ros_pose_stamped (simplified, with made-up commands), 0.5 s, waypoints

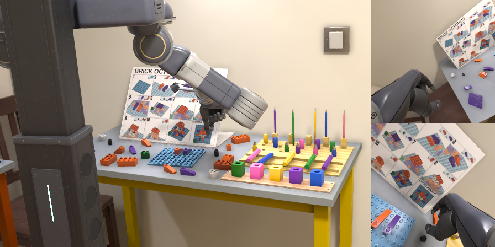R 481 -244 85, 0 0 -100, 100 -7 0, 15, tips 15 25 124, 15 68 125, 6 43 74, -10 40 66, -21 39 59. L 403 319 312, 0 0 -100, -99 17 0, 14, tips 15 -26 124, 15 -68 126, 6 -44 74, -10 -40 66, -21 -39 60. Base. Camera -1179 -675 600, 92 29 -27, 28 -96 -7
right_pose: {position: {x: 0.4807, y: -0.2441, z: 0.0848}, orientation: {x: -0.730, y: -0.683, z: 0.000, w: 0.001}}
right_gripper: {position: 0.0153}
right_thumb: {thumb_x: 0.0148, thumb_y: 0.0255, thumb_z: 0.1241}
right_index: {index_x: 0.0154, index_y: 0.0681, index_z: 0.1255}
right_middle: {middle_x: 0.0065, middle_y: 0.0434, middle_z: 0.0742}
right_ring: {ring_x: -0.0096, ring_y: 0.0404, ring_z: 0.0657}
right_little: {little_x: -0.0210, little_y: 0.0389, little_z: 0.0594}
left_pose: {position: {x: 0.4033, y: 0.3192, z: 0.3123}, orientation: {x: 0.646, y: -0.763, z: 0.002, w: 0.002}}
left_gripper: {position: 0.0144}
left_thumb: {thumb_x: 0.0147, thumb_y: -0.0262, thumb_z: 0.1241}
left_index: {index_x: 0.0148, index_y: -0.0676, index_z: 0.1257}
left_middle: {middle_x: 0.0063, middle_y: -0.0437, middle_z: 0.0739}
left_ring: {ring_x: -0.0097, ring_y: -0.0401, ring_z: 0.0660}
left_little: {little_x: -0.0214, little_y: -0.0388, little_z: 0.0598}
base: {forward: 0.0000, left: 0.0000, turn_left: 0.000}

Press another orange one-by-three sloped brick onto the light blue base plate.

right_pose: {position: {x: 0.4961, y: -0.2701, z: 0.0849}, orientation: {x: -0.897, y: -0.443, z: 0.000, w: 0.000}}
right_thumb: {thumb_x: 0.0149, thumb_y: 0.0251, thumb_z: 0.1239}
right_index: {index_x: 0.0153, index_y: 0.0680, index_z: 0.1254}
right_middle: {middle_x: 0.0065, middle_y: 0.0436, middle_z: 0.0743}
right_ring: {ring_x: -0.0096, ring_y: 0.0405, ring_z: 0.0657}
right_little: {little_x: -0.0207, little_y: 0.0388, little_z: 0.0594}
left_pose: {position: {x: 0.4033, y: 0.3193, z: 0.3122}, orientation: {x: 0.646, y: -0.764, z: 0.002, w: 0.002}}
left_gripper: {position: 0.0145}
left_thumb: {thumb_x: 0.0153, thumb_y: -0.0265, thumb_z: 0.1242}
left_index: {index_x: 0.0147, index_y: -0.0672, index_z: 0.1257}
left_middle: {middle_x: 0.0061, middle_y: -0.0439, middle_z: 0.0737}
left_ring: {ring_x: -0.0098, ring_y: -0.0405, ring_z: 0.0652}
left_little: {little_x: -0.0212, little_y: -0.0388, little_z: 0.0598}
base: {forward: 0.0000, left: -0.0001, turn_left: 0.000}
